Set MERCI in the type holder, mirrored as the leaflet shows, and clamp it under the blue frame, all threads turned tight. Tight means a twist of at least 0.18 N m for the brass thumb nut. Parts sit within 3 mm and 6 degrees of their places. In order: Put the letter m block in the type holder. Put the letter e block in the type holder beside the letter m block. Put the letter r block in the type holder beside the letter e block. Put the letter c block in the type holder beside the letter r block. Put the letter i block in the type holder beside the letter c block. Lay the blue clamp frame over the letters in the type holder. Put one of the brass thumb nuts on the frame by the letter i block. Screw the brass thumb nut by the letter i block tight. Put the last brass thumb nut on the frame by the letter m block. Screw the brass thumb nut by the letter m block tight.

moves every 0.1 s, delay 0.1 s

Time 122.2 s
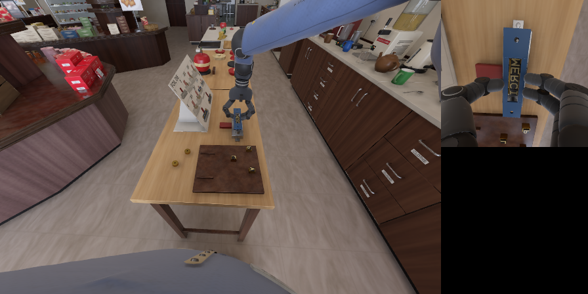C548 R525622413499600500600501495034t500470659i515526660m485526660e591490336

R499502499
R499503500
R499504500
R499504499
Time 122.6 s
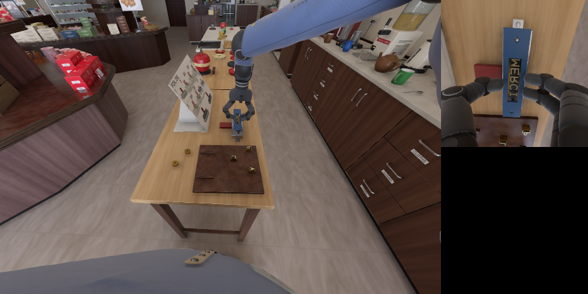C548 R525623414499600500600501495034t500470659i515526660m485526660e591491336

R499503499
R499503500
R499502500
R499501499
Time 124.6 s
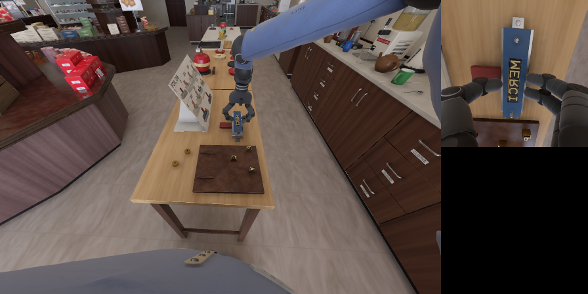C548 R525626414499600500600501495040t500467659i515529661m485529660e591493337

hold
hold
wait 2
R499497499
R499493499
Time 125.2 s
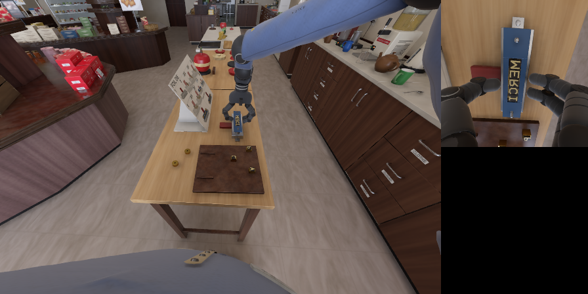C548 R525626414499600500600501495049t500464659i515535661m485535660e591492337

R497487498
R494478495
R487473489
R474479478
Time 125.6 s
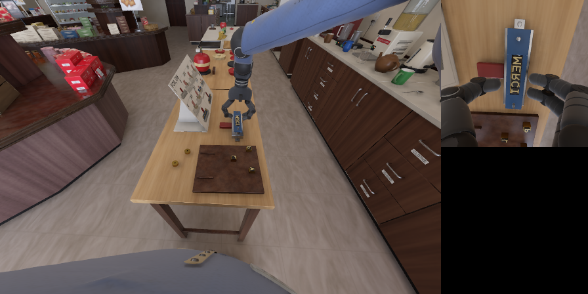C548 R523619412499600500600501495049t500464659i515535661m485535660e591489335

R462489468
R454496461
R451499457
R450500456e477498504
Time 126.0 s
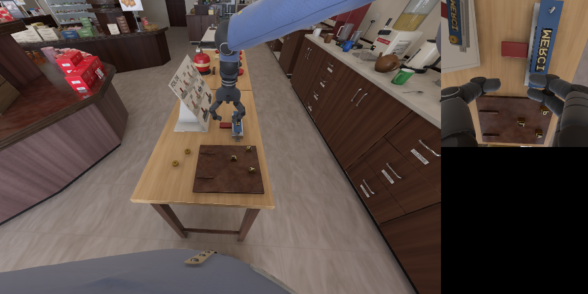C548 R506615398499600500600501495049t500464659i515535661m485535660e588485334

R449500456
R448499455499500500500
R449499455
R450500456500500499500
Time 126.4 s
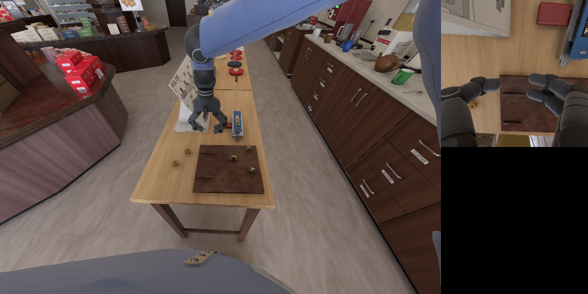C548 R484615378499600500600501495049t500464659i515535661m485535660e577483336

R450504456
R449512456e461509508
R451520458e459514509
R456525461
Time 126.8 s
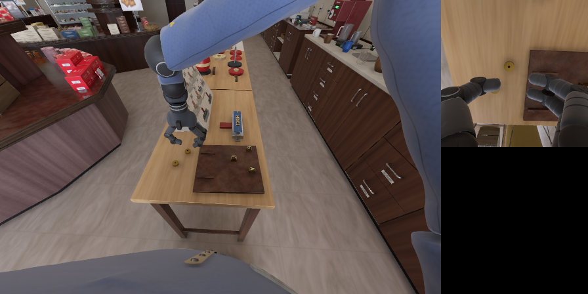C548 R462619359500600500600500494049t500464659i515535661m485535660e561485338

R464524468
R477516480
R489508490
R497502496
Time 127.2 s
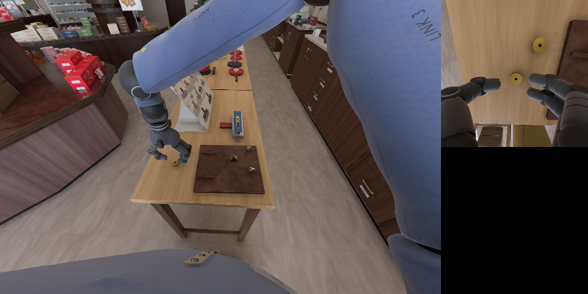C548 R449628348501600500600499495049t500464659i515535661m485535660e546492341

hold
hold
hold
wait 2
R501499499
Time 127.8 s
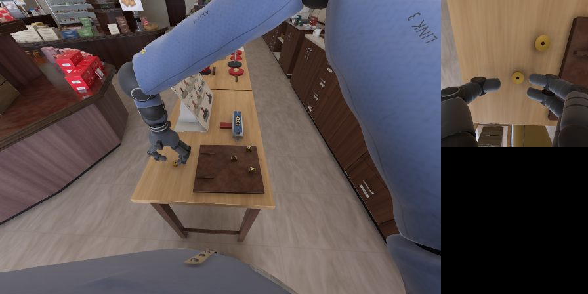C548 R448629347500600500600500495049t500464659i515535661m485535660e545492342

hold
hold
R500500499t500501500i500499500m500499500
R501502500
R502505500t500504499i500497499m500497499
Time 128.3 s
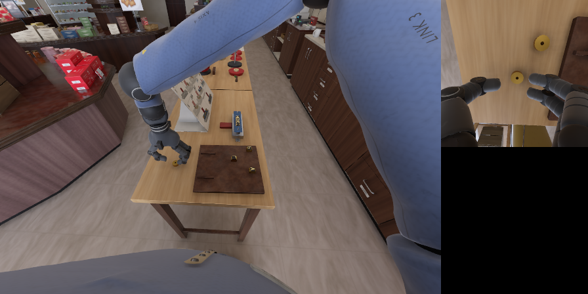C548 R448629347500600500600500495049t500464659i515535661m485535660e545493342

R502509500t500500501i500500499m500500499
R502512500t500503499i500497499m500497499
R501513500t500502500i500498500m500498500
R500511499t500505499i500498500m500498500
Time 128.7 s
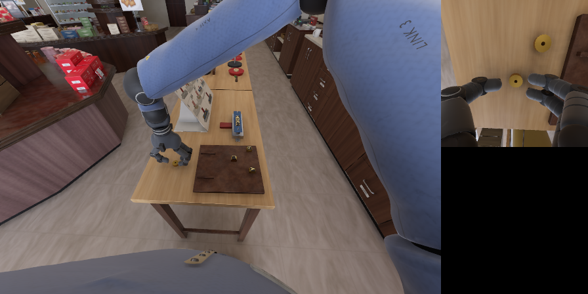C548 R449633348500600500600500495045t500466659i515533660m485533660e545495343

R500507499t500507498i500496499m500496499
R500503499t500499500i500499500m500499500
Rt500497501m500500501
Ri500501501m500501501
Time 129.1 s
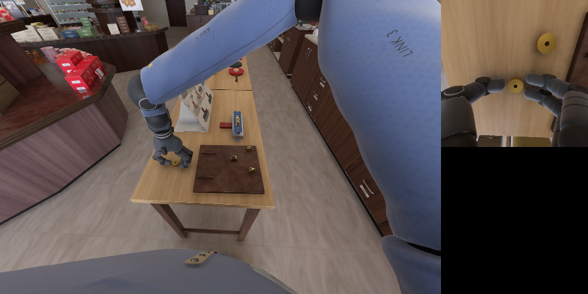C548 R449637347500600500600500495036t500471657i515530659m485529659e545498344

hold
hold
Rt500506500i500495500m500495500
hold
Rt500505500i500495500m500495500
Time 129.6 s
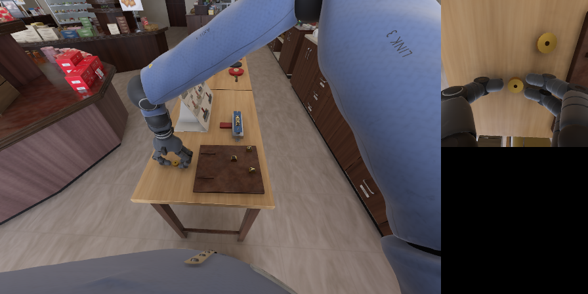C548 R449637347500600500600500495035t500471659i515528660m485528660e545498344

Rt500503500i500495500m500495500
Ri500495500m500495500
Rt500502500i500495500m500495500
Rt500503500i500495500m500495500
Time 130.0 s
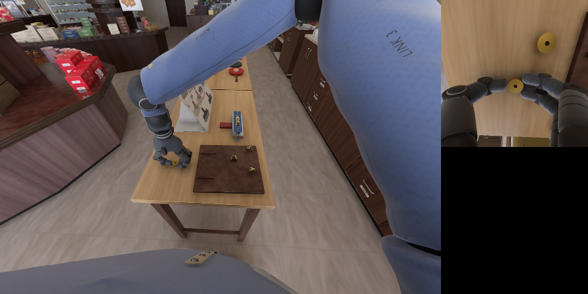C548 R450637347500600500600500495025t500475659i515522660m485522660e545498344

Rt500504500i500495500m500495500
Rt500504499i500495500m500495500
Rt500500499i500499500m500499500
Rt500502498i500498499m500498499
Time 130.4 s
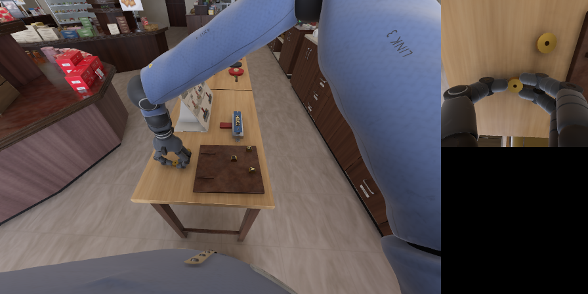C548 R450637347500600500600500495019t500477659i515518661m485518661e545498344

Rt500505496i500496497m500496497
Rt500507496i500495497m500495497
hold
Rt500507498i500494498m500494498
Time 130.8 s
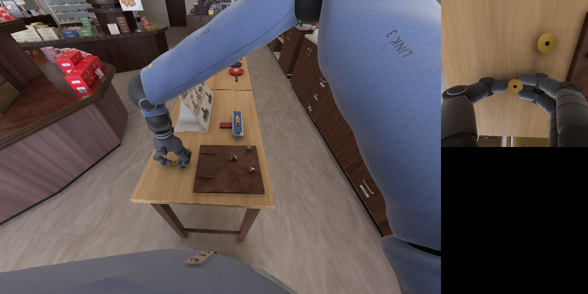C548 R450637347500600500600500495017t500478657i515517660m485518660e545498344

hold
hold
hold
R500494499
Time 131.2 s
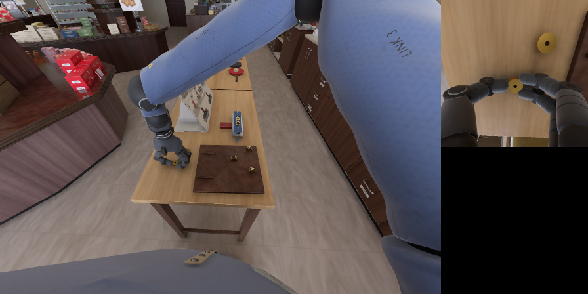C548 R449637347500600500600500495017t500478658i515517660m485517660e545498344

R501487500
R508473504500498500500
R517460510500495500500e521471487
R532458520500491500500
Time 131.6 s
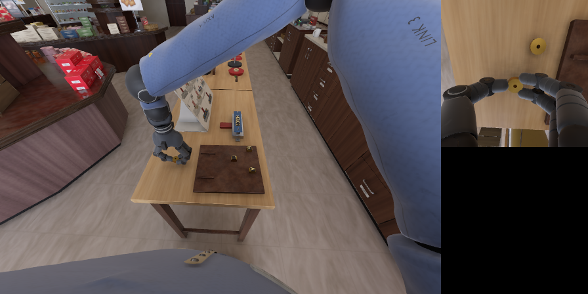C548 R451631348500600500600500496017t500478658i515517660m485517660e548494342

R544463527500486500500
R553477532499484500500
R557489536499483500500
R557496537500482500500
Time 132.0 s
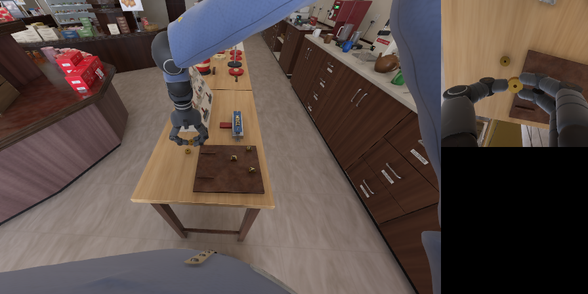C548 R472615362499600500598501518017t500478658i515517660m485517660e565481336

R556498536500483499500e534491490
R556499535500483499500e530492490
R555499536501482500500e529495490
R556500536501483500500
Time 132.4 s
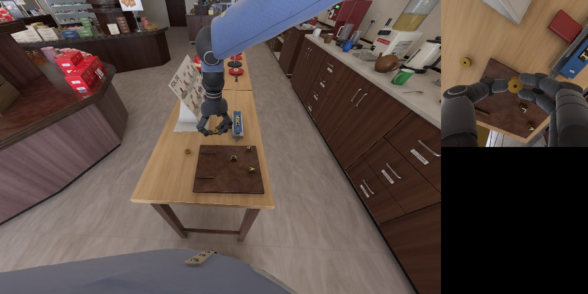C548 R498615378499600500590501544017t500478658i515517660m485517660e581477331

R554501534500484499500
R544506529500486499500
R533511522501489499500
R518510511501494499500
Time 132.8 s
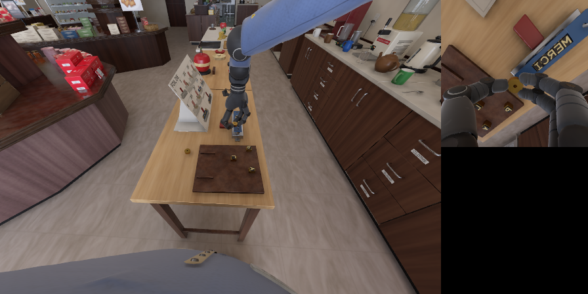C548 R520617392499600499577501564017t500478658i515517660m485517660e592477328

R507506504501498500500
hold
R499500499
hold
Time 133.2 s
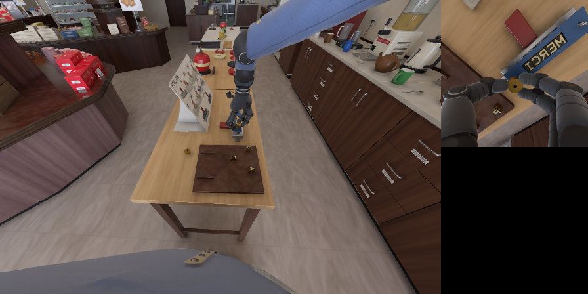C548 R523620395499600500575501567017t500478658i515517660m485517660e594478328

R499499500500500499500
hold
hold
R498500499
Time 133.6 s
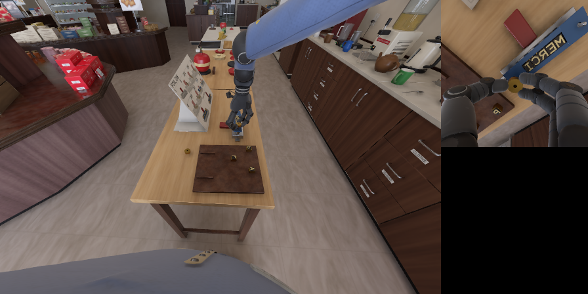C548 R524620395500600500575500567017t500478658i515517660m485517660e594478329

Rt500506498i500493497m500494497
R498500500
R498501500
hold
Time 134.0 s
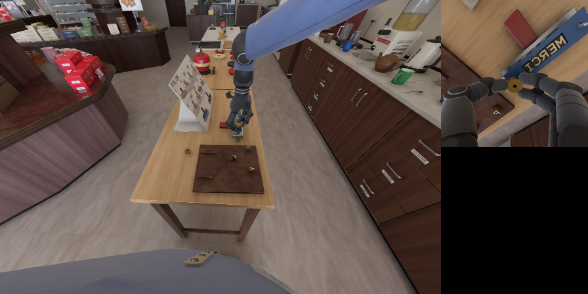C548 R523621395500600500575500567017t500478659i515517660m485517660e593479329

R499501499
R499501499
R499502499
R499502499
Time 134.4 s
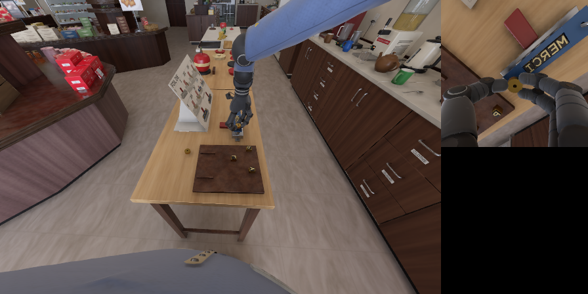C548 R523622395500600500575500567017t500478659i515517660m485517660e593479329

R499502499
R499502500
R499502500
R499501499
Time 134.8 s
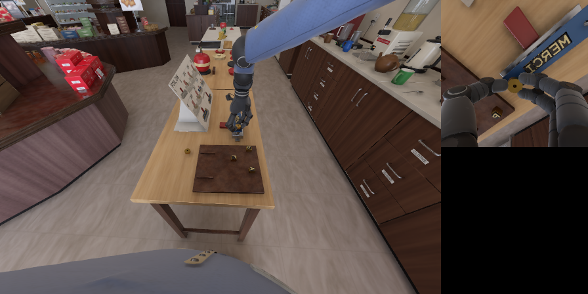C548 R523624395500600500575500567017t500478659i515516660m485517659e593480330

R499501499
R499501500
R498500500
hold
hold
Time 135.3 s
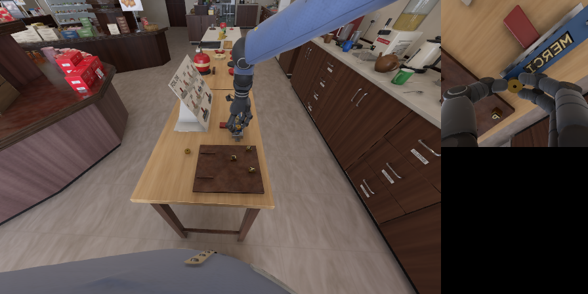C548 R523624395500600500575500566016t500478659i515516660m485517659e593481330

R498500500500502500500
R499500500500506500500
R499500500500512500500
R498501500500518499500
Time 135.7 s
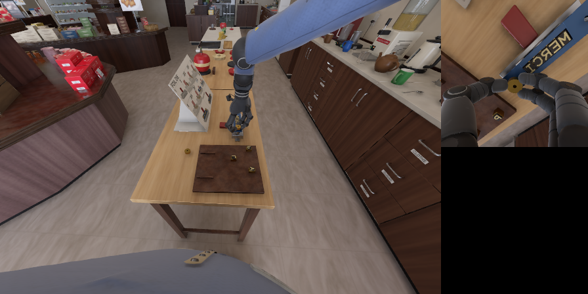C548 R523624395500600500579500561016t500478659i515516659m485517659e594481331

R498501500500527499500
R498500500500536500500e509514506
R498500500500543500500
R498501500500548499500
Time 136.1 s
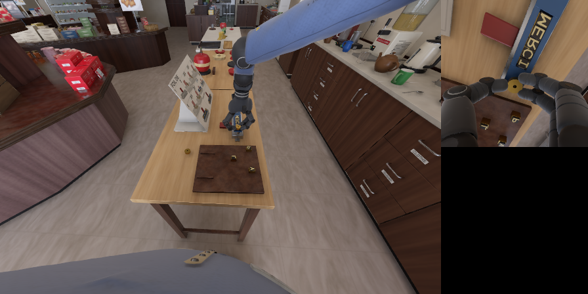C548 R523625395500600500598500520016t500478659i515516659m485517659e597485332

R498500500500550499500
R498500500500549499500e510519506
R498500500500549500500
R498500500500549500500
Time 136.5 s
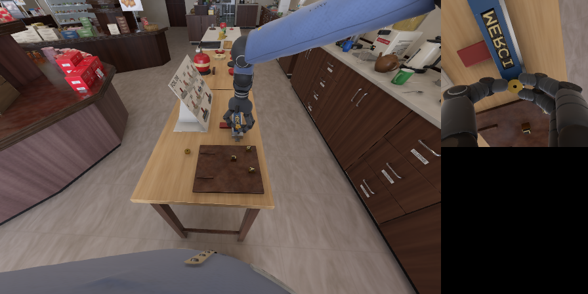C548 R523625395500600500590500456016t500478659i515516659m485517659e602493334

R498500500500549499500e507518506
R498500499500549499500
R498500499500549499500
R498500499500549500500e505518505
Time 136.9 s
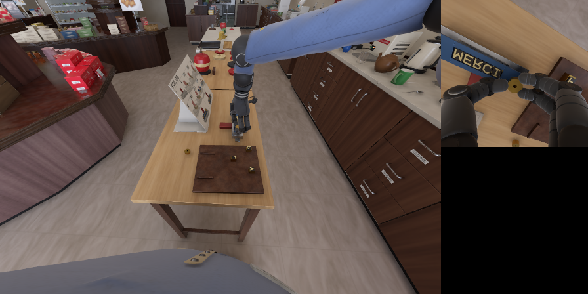C548 R523625395500600500526500404016t500478659i515516660m485517659e607501336

R498500500500549500500
R497500500500549499500
R497500499500549499500
R497500499500549500500e504516504
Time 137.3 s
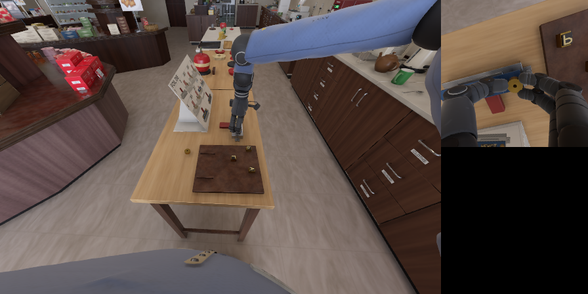C548 R523625395500600500454500411016t500478659i515516660m485516659e609508338

R497500500500548500500
R497500500500547499500
R497500500500547500500t500507497m500496499
R497500500500546500500e502513503
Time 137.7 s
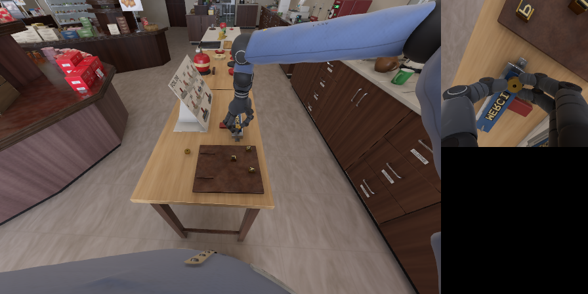C548 R523625395500600500410500457016t500477659i515516659m485516659e612514339

R497499500500545500500
R497499500500544499500e498507503
R497500500500543499500e497495500
R497500500500543500500e498497500
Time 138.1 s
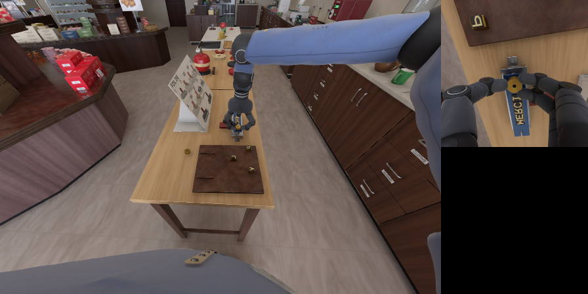C548 R523625395500600500403500524016t500477659i515516659m485516660e613518340

R497499500500544500500
R497500500500544500500e499502501
R497500500500544500500e496494500
R497499500500544500500
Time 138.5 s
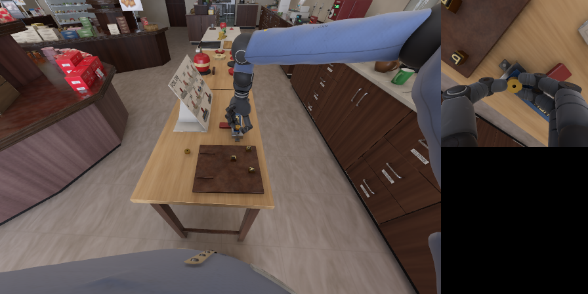C548 R523625395500600500445500584016t500477659i515515659m485515659e612517339

R497499500500546500500e502510502
R497500500500538500500
R497499500500519500500
R497499500500505500500
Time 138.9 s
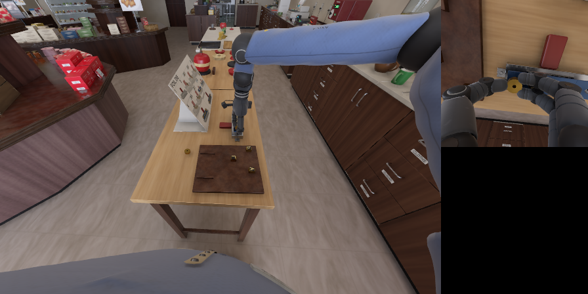C548 R523625395500600500501500600016t500477659i515515659m485516660e613519340

hold
hold
R499499499
hold
hold
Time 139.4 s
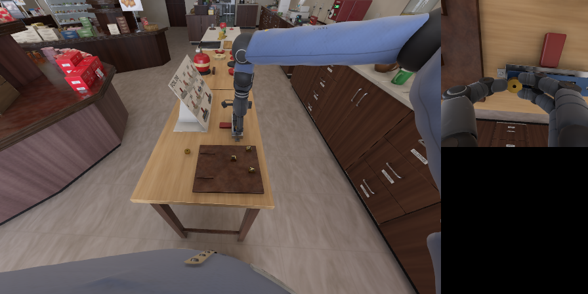C548 R523625395500600500502500600016t500477659i515515659m485516660e613519340

hold
R499499499
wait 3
R498499500500498500500t500506497i500496498m500497498e498497500
R497500501500496500500t500502499i500499499m500499499e494491500
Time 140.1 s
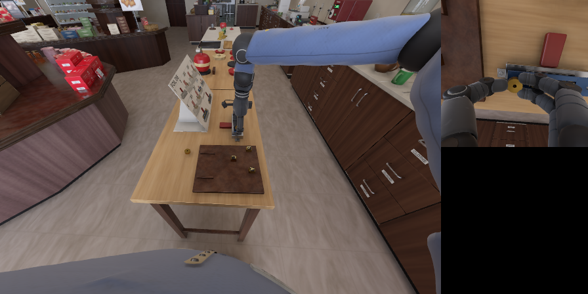C548 R524625394500600500502500600016t500477659i515516660m485516660e614519339

R497500501500494499500t500499500i500501500m500501500e493489500
R497499500500491500500t500498500i500502500m500502500
R497499500500484500500t500497500i500503500m500504500
R498500500500476500500t500496500i500504500m500504500
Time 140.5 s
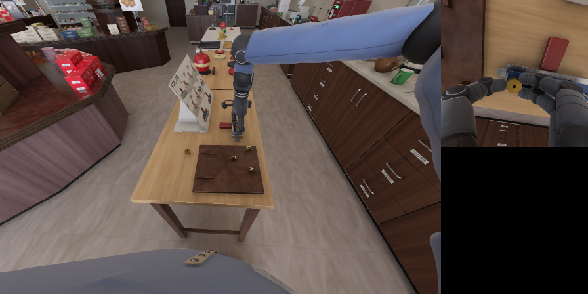C548 R523625395500600500489500599021t500475659i515517660m485518660e612515339

R499499499500465500500t500496500i500506500m500507500
R500499499500456500500t500498499i500505500m500505500
R499498499500453500500t500502499e496488498
R498499499500451500500t500503500
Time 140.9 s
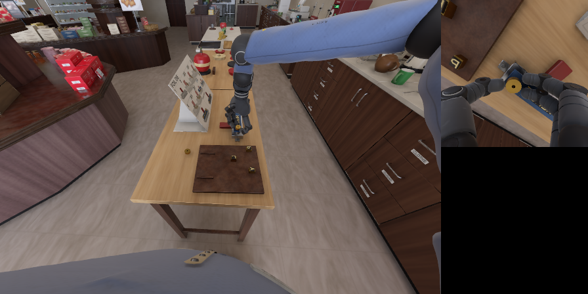C548 R523625395500600500437500578030t500471659i515523660m485524660e611512339

R499499499500451500500e495487497
R499499499500452501500
R499498500500452501500e494486497
R500498500500453500500
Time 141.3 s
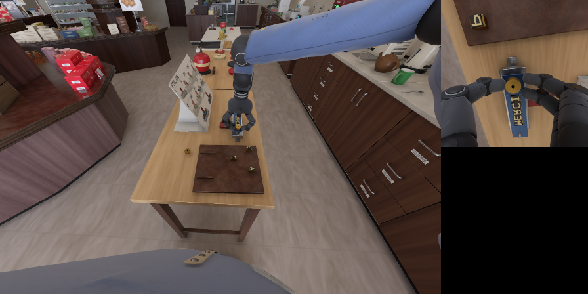C548 R523625395500600500401500513029t500473659i515524660m485525660e609505337

R499499499500452500500
R498499499500452500500e491486497
R499499499500452500500
R499498499500452500500e490484496
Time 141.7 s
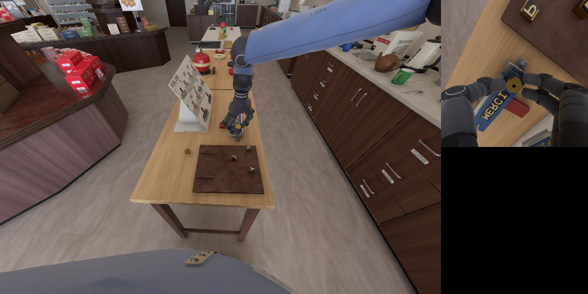C548 R523625395500600500413500451028t500474659i515524660m485525660e605498335

R500499499500452500500
R499498500500451500500
R498499499500452501500e488485497
R499499499500452501500
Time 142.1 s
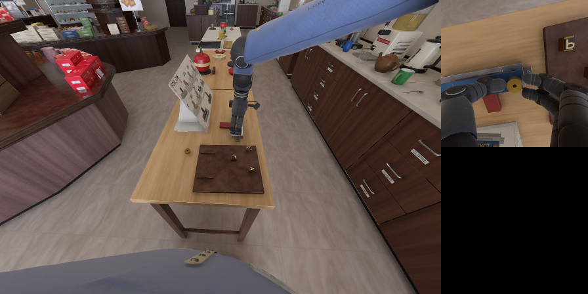C548 R523625395501600500470500404028t500474659i515524660m485525660e600491334

R500499499500452500500
R500499499500452500500e485485496
R499499499500451500500
R499498500500451501500
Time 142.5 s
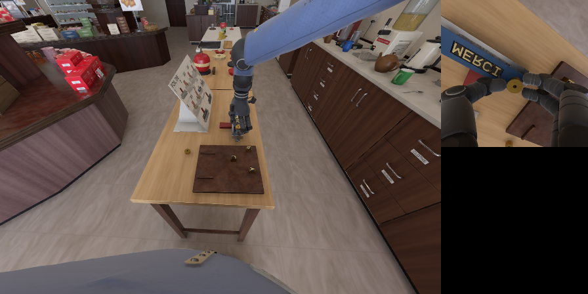C548 R523625395500600500543500410028t500474659i515524660m485525660e594483331

R499499499500450501500e484485495
R500499499500449500500
R499498500500450500500
R499498500500449501500
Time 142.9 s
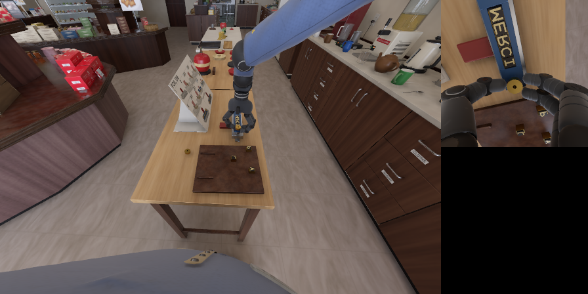C548 R523625395501600500594499465028t500474659i515524660m485525660e586475328

R499498499500450501500e480486494
R499499499500450500500
R499499499500450500500
R499499499500450501500
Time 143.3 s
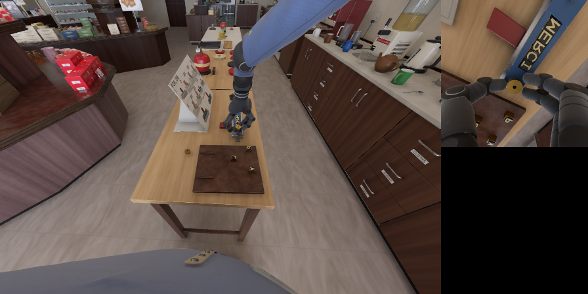C548 R523625395501600500586499550028t500474659i515524660m485525660e577468325

R500498500500454501500e478490495
R500499499500473500500
R499499499500491500500
hold
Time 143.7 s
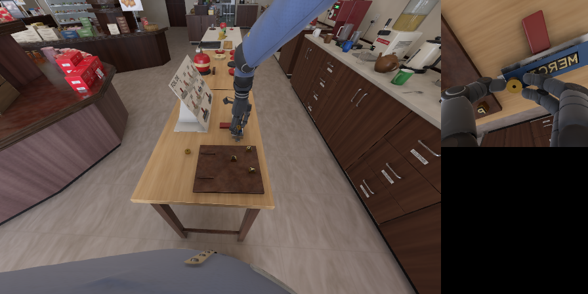C548 R523625395500600500549500587028t500474659i515524660m485525660e569463323

R499499500
hold
hold
R497498499
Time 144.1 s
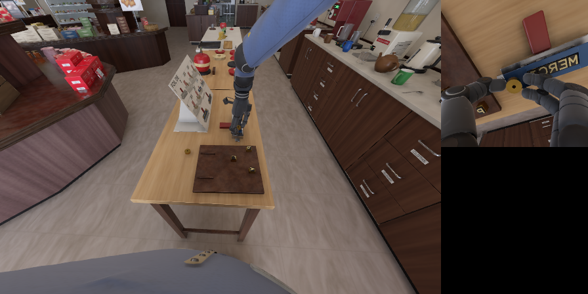C548 R523625395500600500548500588028t500474659i515524660m485525660e569463323

hold
R498499499
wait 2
Rt500501499
R499499499500501500500t500505499i500496500m500496500e505506503
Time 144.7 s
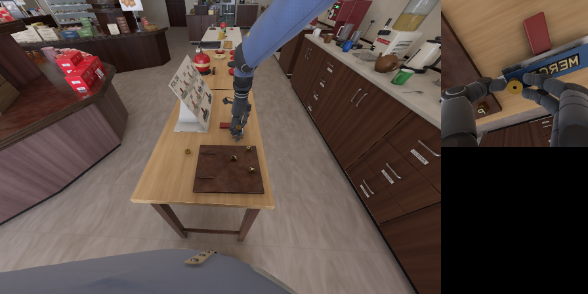C548 R523625395500600500548500588028t500474659i515524660m485525660e569463323

R499499499500502500500t500505500e510508505
R500499499500503500500t500504500i500496500m500496500e512508505
R500498499500505500500t500498500i500496500m500496500e514510506
R500498499500513499500i500496501m500495501e525517510
